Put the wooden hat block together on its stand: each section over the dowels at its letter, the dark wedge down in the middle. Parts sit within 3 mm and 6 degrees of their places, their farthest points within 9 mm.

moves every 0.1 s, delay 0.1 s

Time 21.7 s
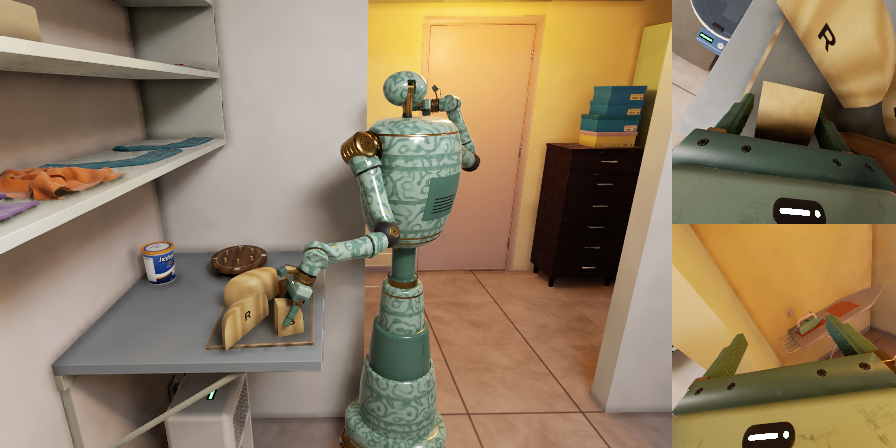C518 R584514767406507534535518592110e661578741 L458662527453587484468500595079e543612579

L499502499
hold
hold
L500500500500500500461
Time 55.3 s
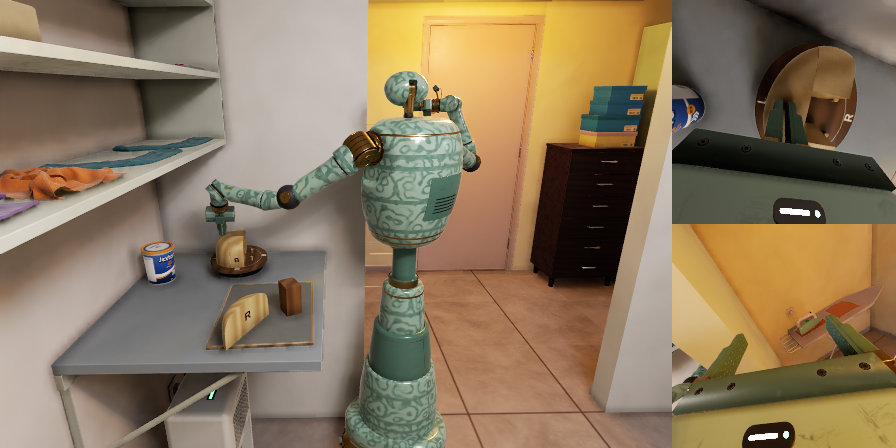C518 R585514767406506534535518592110e661578741 L382637654492593536599503514000e455588617

hold
hold
L502499499
L503491494
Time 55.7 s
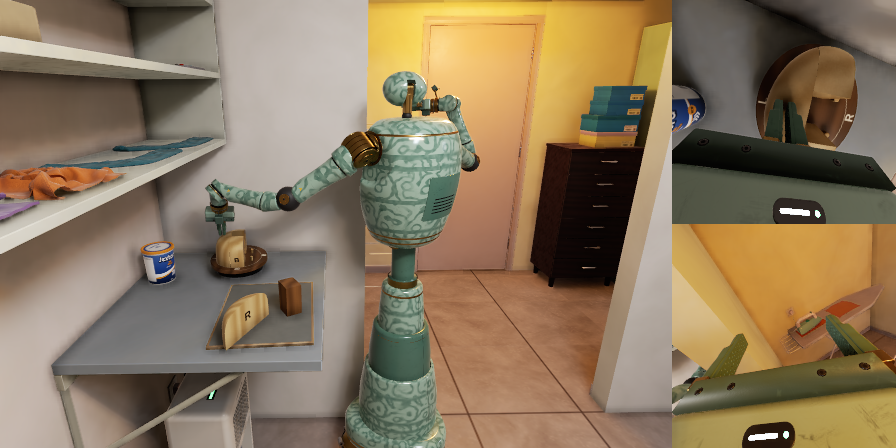C518 R583514767406507534535518592110e661578741 L381637654492593536599504514005e456589616

L504481487500497499500e504505496
L510478473499489497500e508512489
L517480460498481495540e513517481
L520486452500473494540e518521477
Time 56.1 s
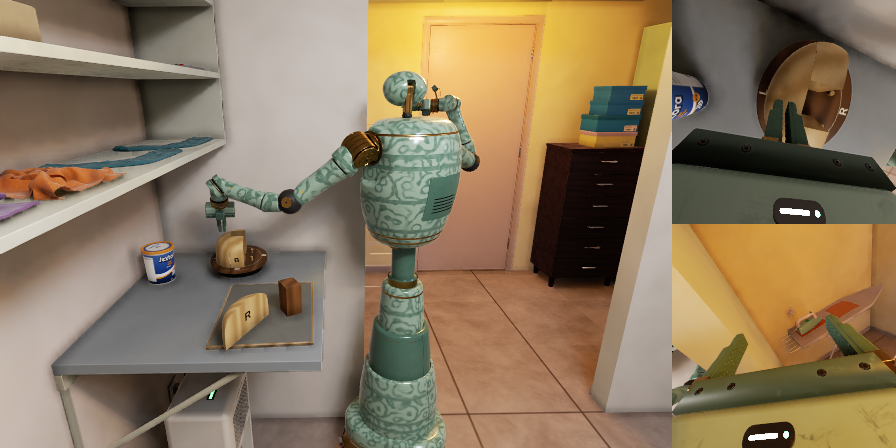C518 R583514768406507534535518592110e661578741 L384631648491593534598502522006e458592613

L520493449503468494540e522523477
L520499449505466495540e526523479
L520501450507465496537e529522481
L520503450508465497500e529520484
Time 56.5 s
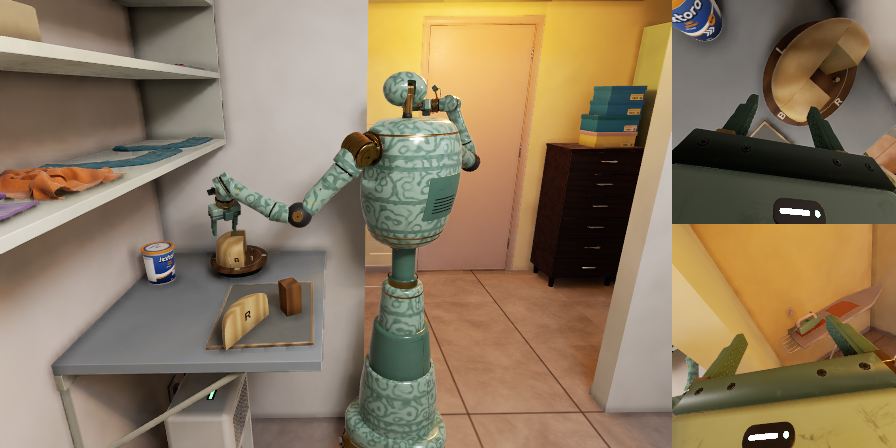C518 R584514767406507534535518592110e661578741 L392627626482593531578494562084e468602603

L521504449507465496500e527517487
L521504448506464494500e523513490
L521504448505464493500e519510492
L522505448502464492500e515507493
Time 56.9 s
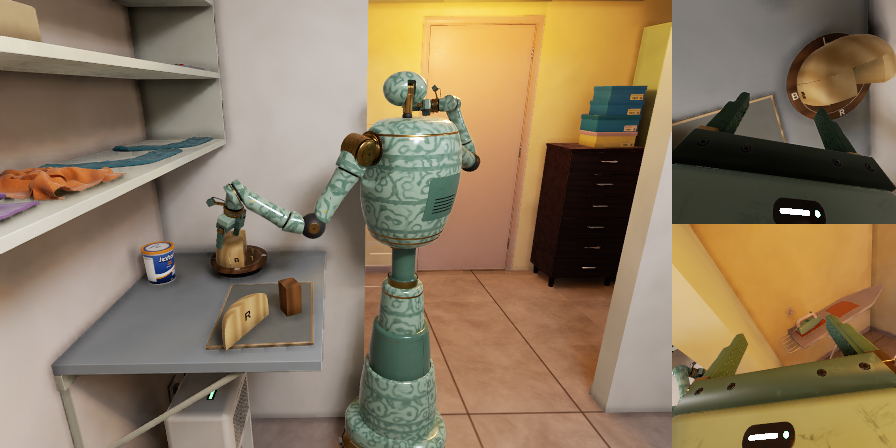C518 R584514767406507534535518592110e661578741 L401628604471592528534482592091e480610597

L523506447499463490500e511504493
L524505445495463489500e507502494
L524505445492463490500
L524505445490463492500
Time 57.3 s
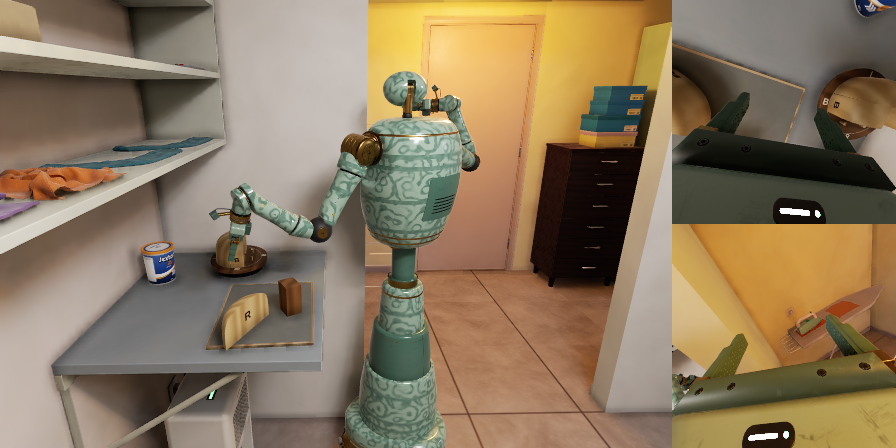C518 R584514767406507534535518592110e661578741 L409630583471595514485481597091e485612594

L525505445489463494500
L524506445489463497500
L522509446490464500500e515501481
L519514449492471503500e520500476
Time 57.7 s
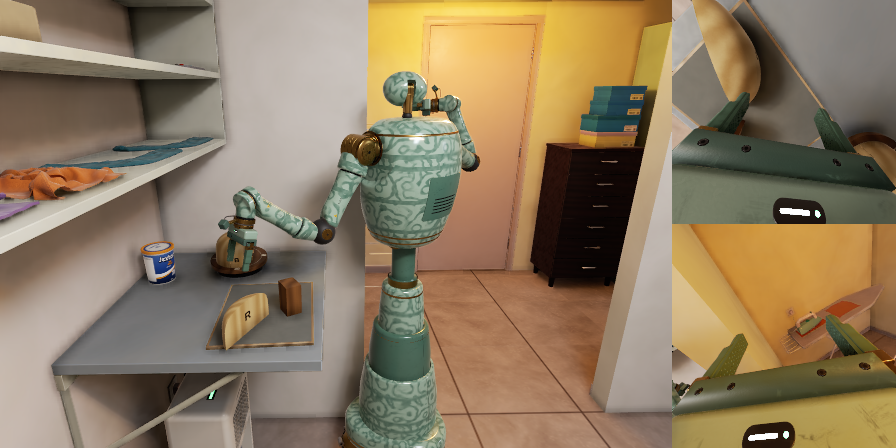C518 R584514767406507534535518592110e661578741 L420632556482597483429500571091e488613590

L515518455495479504500e521499477
L508517470497488503500
L502514485
L500509494
